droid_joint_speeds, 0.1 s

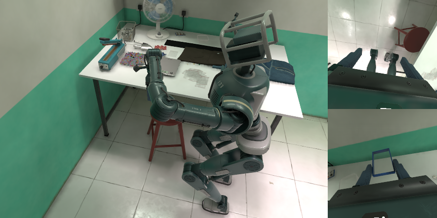R joints 99 112 -92 57 -135 42 45, 133 -964 910, 10 -87 -47, -99 -11 -1, 59. L joints 112 29 -91 95 110 -98 68, 440 93 951, 0 0 -100, 0 -100 0, 110. Torso joints 231. Base. Camera 152 969 1694, 18 -71 -68, -96 -29 4

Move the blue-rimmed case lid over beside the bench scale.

[-0.09, 0.29, 0.01, 0.87, 0.00, 0.25, 0.15, 0.52, 0.00, 0.01, 0.00, 0.01, 0.00, 0.00, 0.00, 0.00, 0.000, 0.000, 0.000, 0.00]
